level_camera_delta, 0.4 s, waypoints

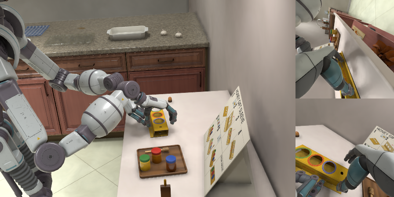R 1 886 1488, 10 99 10, 99 -11 10, 90, tips 21 2 153, 30 113 155, 6 113 154. L -74 926 1600, 71 70 9, -11 -1 99, 71, tips 21 4 153, 21 -120 154, 9 -54 92. Camera 1815, -3 45 89, 100 7 0

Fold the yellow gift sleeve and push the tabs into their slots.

R499532499500499500494t500505500i500496500m500496500 L501511500501499501499t500500500i500500500m500500500
